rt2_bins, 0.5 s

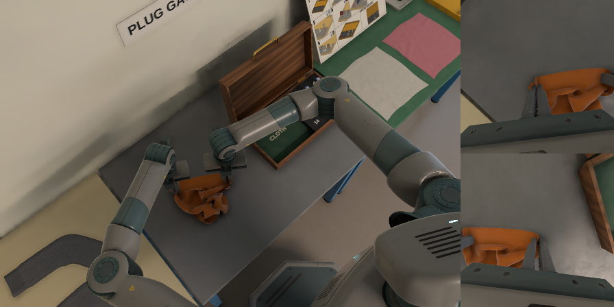R 580 -58 14, 0 0 -100, -59 -81 0, 8. L 672 99 14, 0 0 -100, -53 -85 0, 3. Base. Camera 200 233 1176, 34 -28 -90, -68 -73 -3

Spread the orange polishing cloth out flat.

0 128 128 151 128 128 127 250 128 127 151 129 127 130 243 128 128 128
